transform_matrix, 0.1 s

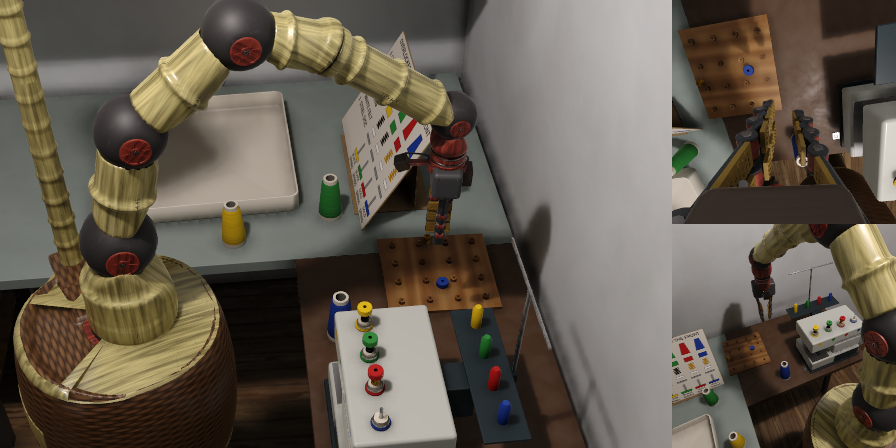R 607 -105 268, 1 4 -100, -48 -88 -4, 20. Base. Camera -168 -1185 1521, 33 65 -69, 89 -46 0
matrix: 0.876 -0.482 0.006 0.607 -0.481 -0.876 0.040 -0.105 -0.014 -0.038 -0.999 0.268; gripper: 0.020
base: 0.000 0.000 0.000

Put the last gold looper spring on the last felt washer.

matrix: 0.897 -0.442 0.019 0.635 -0.443 -0.895 0.052 -0.058 -0.006 -0.055 -0.998 0.248
